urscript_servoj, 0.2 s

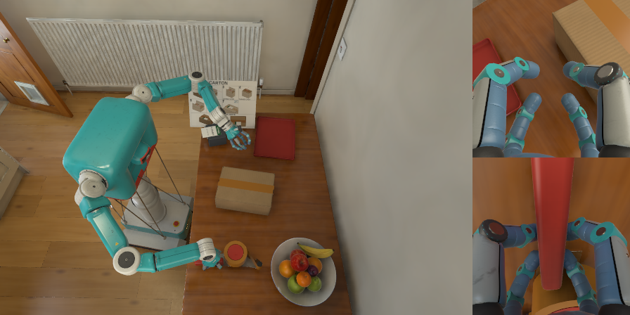R joints 60 57 -61 74 80 -78 -32, 555 -376 809, 7 2 -100, 51 86 6, 27, tips 0 -21 120, 20 0 120, 0 20 121, -22 0 121. L joints 65 59 -58 107 -133 55 -4, 604 192 968, 72 -29 -63, 6 -88 47, 36, tips 0 25 123, 25 0 123, 0 -24 123, -25 0 123. Torso joints 404. Base. Camera 700 -659 2129, -9 55 -83, 98 18 1
servoj([1.0524, 1.0017, -1.0613, 1.2991, 1.3887, -1.3561, -0.5525]) # right
rq_move(200) # right
set_thumb([0.000, -0.021, 0.120]) # right
set_index([0.020, 0.000, 0.120]) # right
set_middle([0.000, 0.020, 0.121]) # right
set_ring([-0.022, 0.000, 0.121]) # right
servoj([1.1286, 1.0266, -1.0044, 1.8720, -2.3178, 0.9570, -0.0762]) # left
rq_move(183) # left
set_thumb([0.000, 0.025, 0.123]) # left
set_index([0.025, 0.000, 0.123]) # left
set_middle([0.000, -0.024, 0.123]) # left
set_ring([-0.025, 0.000, 0.123]) # left
set_torso([0.404])
set_base([0.000, 0.000, 0.0000])

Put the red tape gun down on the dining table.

servoj([1.0293, 0.9921, -1.0611, 1.2940, 1.3729, -1.3201, -0.5522]) # right
rq_move(230) # right
set_thumb([0.000, 0.003, 0.105]) # right
set_index([-0.015, 0.000, 0.093]) # right
set_middle([0.000, -0.016, 0.092]) # right
set_ring([0.015, 0.000, 0.092]) # right
servoj([1.1295, 1.0267, -1.0046, 1.8721, -2.3165, 0.9575, -0.0766]) # left
rq_move(181) # left
set_middle([0.000, -0.025, 0.123]) # left
